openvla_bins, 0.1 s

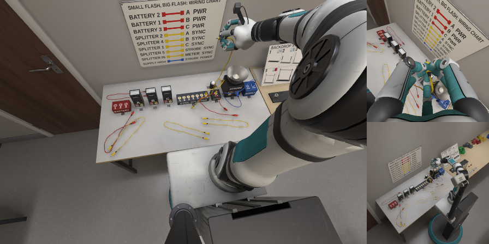R 166 -349 627, -54 -31 78, 84 -10 54, 6, tips 0 -9 141, 9 -2 140, 9 8 142, -9 9 142, -9 -3 141. Base. Camera 1741, 0 -45 -90

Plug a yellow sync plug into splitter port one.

128 120 113 136 131 126 28 128 128 128 128 128 128 128 128 128 128 128 128 128 128 128 128 128 128
